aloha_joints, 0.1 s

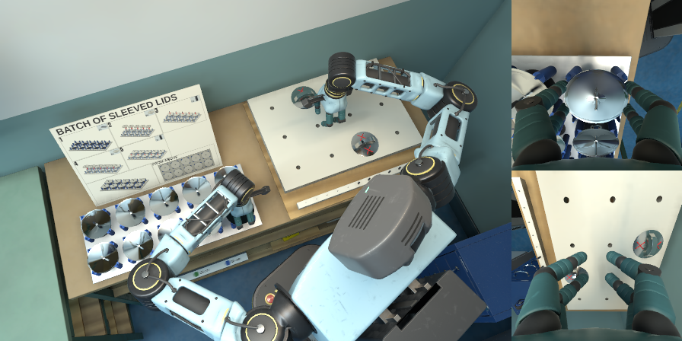R joints 43 69 -36 122 81 -105 65, 398 -300 1006, 0 0 -100, 94 -35 0, 25, tips 18 -21 131, 19 21 131, -19 21 131, -19 -21 131. L joints 72 31 -95 111 70 -83 61, 377 60 871, 0 1 -100, -93 37 1, 75, tips 19 45 131, 19 -47 131, -19 -47 131, -19 46 131. Torso joints 732. Base. Camera 102 237 2057, 27 -24 -93, -66 -75 0
[1.258, 0.534, -1.660, 1.935, 1.226, -1.453, 1.056, 0.67, 0.019, 0.045, 0.131, 0.019, -0.047, 0.131, -0.019, -0.047, 0.131, -0.019, 0.046, 0.131, 0.749, 1.203, -0.636, 2.128, 1.416, -1.832, 1.135, 0.23, 0.018, -0.021, 0.131, 0.019, 0.021, 0.131, -0.019, 0.021, 0.131, -0.019, -0.021, 0.131, 0.732, 0.000, 0.000, 0.000]

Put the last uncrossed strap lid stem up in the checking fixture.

[1.258, 0.535, -1.662, 1.935, 1.224, -1.449, 1.056, 0.54, 0.019, 0.043, 0.131, 0.019, -0.044, 0.131, -0.019, -0.043, 0.131, -0.019, 0.042, 0.131, 0.749, 1.203, -0.636, 2.128, 1.416, -1.832, 1.135, 0.23, 0.019, -0.021, 0.131, 0.019, 0.021, 0.131, -0.019, 0.021, 0.132, -0.019, -0.021, 0.131, 0.732, 0.000, 0.000, 0.000]
